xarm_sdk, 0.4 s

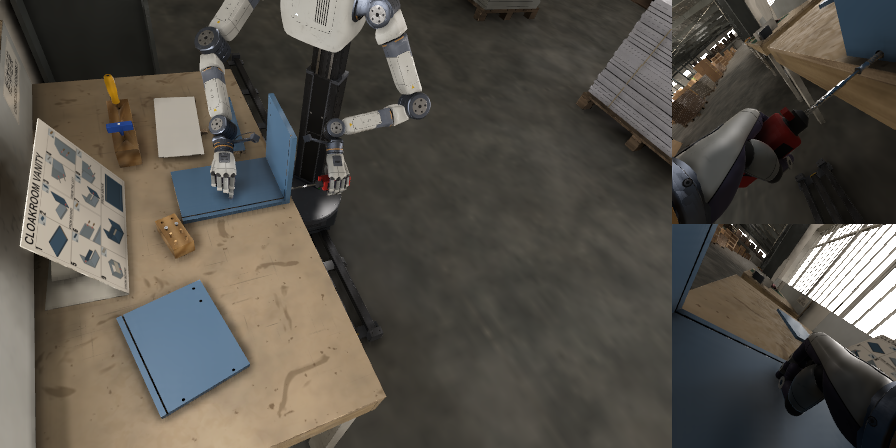R 707 48 875, 38 27 -88, 72 51 47, 0, tips 21 44 80, 17 48 124, 6 44 74, -10 40 66, -22 39 60. L 446 293 810, 20 6 -98, -74 -65 -19, 3, tips 14 -35 122, 20 -59 124, 4 -47 121, -13 -54 122, -28 -57 109. Base. Camera 1463 597 1888, -63 -15 -76, -42 89 16
right.set_servo_cartesian([707.4, 48.4, 875.4, 152.1, -0.2, 125.1])
right.set_gripper_position(0)
right.move_thumb(21.0, 44.4, 80.4)
right.move_index(17.1, 47.7, 124.4)
right.move_middle(6.3, 43.6, 74.5)
right.move_ring(-9.7, 39.8, 66.1)
right.move_little(-22.1, 38.6, 59.9)
left.set_servo_cartesian([445.9, 293.1, 809.9, -169.2, -4.7, -49.4])
left.set_gripper_position(30)
left.move_thumb(14.5, -34.6, 122.2)
left.move_index(20.5, -59.3, 123.7)
left.move_middle(4.3, -46.7, 121.1)
left.move_ring(-12.6, -54.0, 121.8)
left.move_little(-28.5, -57.4, 108.5)
base.move(0.0, 0.0, 0.0)

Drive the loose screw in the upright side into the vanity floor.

right.set_servo_cartesian([707.7, 44.2, 850.4, 153.9, 0.1, 124.6])
right.move_thumb(21.6, 45.4, 81.1)
right.move_index(18.2, 37.9, 120.3)
right.move_middle(6.3, 43.5, 74.4)
right.move_ring(-9.8, 39.8, 66.0)
right.move_little(-22.0, 38.5, 60.4)
left.set_servo_cartesian([456.1, 287.1, 809.9, -169.5, -4.3, -49.9])
left.set_gripper_position(0)
left.move_thumb(16.2, -58.0, 113.2)
left.move_index(20.9, -47.6, 119.6)
left.move_middle(4.3, -46.6, 121.0)
left.move_ring(-12.6, -54.1, 121.7)
left.move_little(-26.3, -53.6, 107.4)
base.move(0.0, -0.1, 0.0)
